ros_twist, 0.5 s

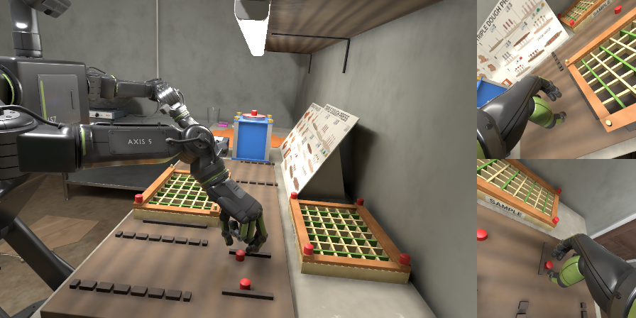R 644 -266 898, 0 0 -100, 97 -26 0, 30, tips 15 24 124, 24 69 125, 6 69 125, -10 40 66, -21 39 59. L 444 211 935, 0 0 -100, -100 -1 0, 33, tips 15 -23 124, 24 -71 126, 6 -71 126, -10 -40 66, -21 -39 59. Base. Camera 658 -793 1232, -6 96 -28, 99 8 7

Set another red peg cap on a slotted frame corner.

right_twist: {linear: {x: 0.004, y: 0.003, z: -0.047}, angular: {x: 0.00, y: 0.00, z: 0.00}}
right_gripper: {position: 0.017}
right_thumb: {thumb_x: 0.000, thumb_y: 0.013, thumb_z: 0.000}
right_index: {index_x: 0.000, index_y: -0.018, index_z: 0.000}
right_middle: {middle_x: 0.000, middle_y: -0.017, middle_z: 0.000}
right_ring: {ring_x: 0.000, ring_y: 0.000, ring_z: 0.000}
right_little: {little_x: 0.000, little_y: 0.000, little_z: 0.000}
left_twist: {linear: {x: 0.000, y: 0.000, z: 0.000}, angular: {x: 0.00, y: 0.00, z: 0.00}}
left_gripper: {position: 0.033}
left_thumb: {thumb_x: 0.000, thumb_y: 0.000, thumb_z: 0.000}
left_index: {index_x: 0.000, index_y: 0.000, index_z: 0.000}
left_middle: {middle_x: 0.000, middle_y: 0.000, middle_z: 0.000}
left_ring: {ring_x: 0.000, ring_y: 0.000, ring_z: 0.000}
left_little: {little_x: 0.000, little_y: 0.000, little_z: 0.000}
cmd_vel: {linear: {x: 0.000, y: 0.000}, angular: {z: 0.000}}
